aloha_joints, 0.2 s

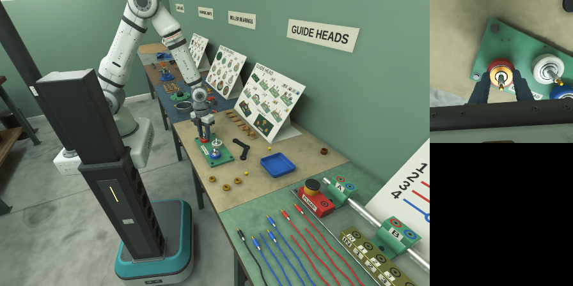R joints 89 30 132 -1 17 -45, 62 -383 49, -1 -1 -100, -69 -73 1, 36. Torso joints 568. Base. Camera -805 -400 637, 80 -3 -59, -8 -99 -6
[1.561, 0.529, 2.308, -0.020, 0.299, -0.786, 0.33, 0.568, 0.000, 0.000, 0.000]

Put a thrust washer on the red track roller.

[1.561, 0.529, 2.308, -0.020, 0.299, -0.786, 0.46, 0.568, 0.000, 0.000, 0.000]
